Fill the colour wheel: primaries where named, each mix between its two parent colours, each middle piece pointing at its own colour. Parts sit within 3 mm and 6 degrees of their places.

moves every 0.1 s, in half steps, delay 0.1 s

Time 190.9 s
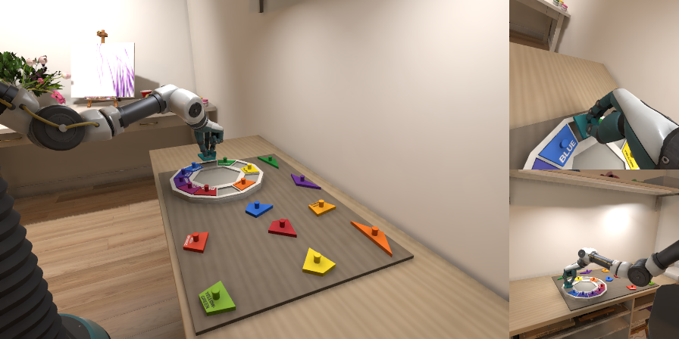C523 R457584486497599513539489591005t515536624i524554626m507558625r490540564l478539558e390539405

R496512499
R497508500
R497504500
R498500499
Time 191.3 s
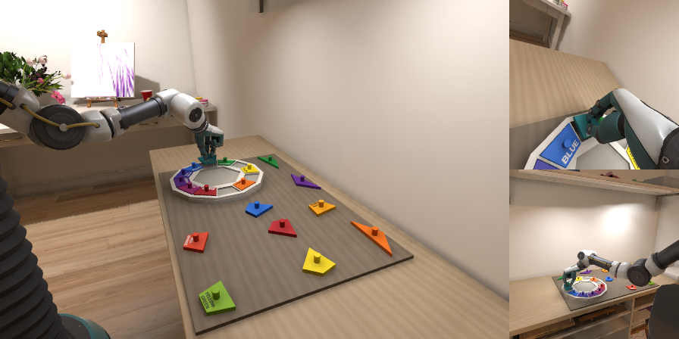C523 R457587486497599513539489591005t515536624i524554626m507558625r490540564l478539558e390539406

hold
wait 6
R498496499
hold
hold
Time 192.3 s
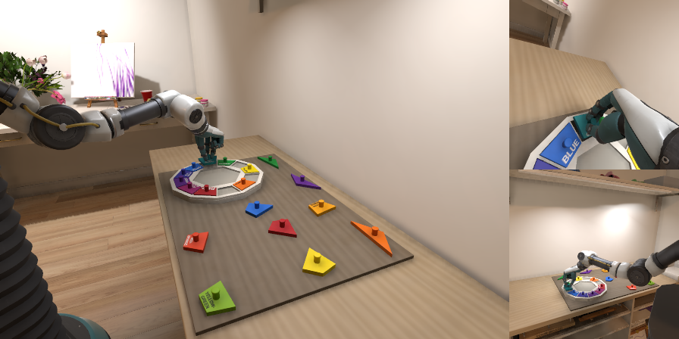C523 R457588486497599513539489591005t515536624i524554626m507558625r490540564l478539558e390539405

Rt499502499r500501499
hold
hold
hold
hold
